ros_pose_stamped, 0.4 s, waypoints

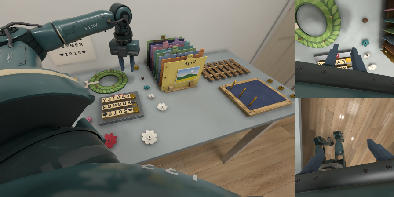R 318 -269 1135, 0 0 -100, 0 -100 0, 110. L 407 467 909, 0 0 -100, 56 -83 0, 33. Base. Head 42 46. Camera 89 54 1237, 52 47 -71, 67 -74 0
right_pose: {position: {x: 0.3184, y: -0.2687, z: 1.1345}, orientation: {x: -1.000, y: 0.000, z: 0.000, w: 0.000}}
right_gripper: {position: 0.1100}
left_pose: {position: {x: 0.4066, y: 0.4671, z: 0.9085}, orientation: {x: 0.956, y: 0.295, z: 0.000, w: 0.002}}
left_gripper: {position: 0.0331}
base: {forward: 0.0000, left: 0.0000, turn_left: 0.000}
head: {pan: 0.740, tilt: 0.796}

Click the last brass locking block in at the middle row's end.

right_pose: {position: {x: 0.3183, y: -0.2685, z: 1.1348}, orientation: {x: -1.000, y: 0.000, z: 0.000, w: 0.000}}
left_pose: {position: {x: 0.5075, y: 0.5409, z: 0.8685}, orientation: {x: 0.964, y: 0.186, z: 0.185, w: -0.035}}
head: {pan: 0.738, tilt: 0.796}
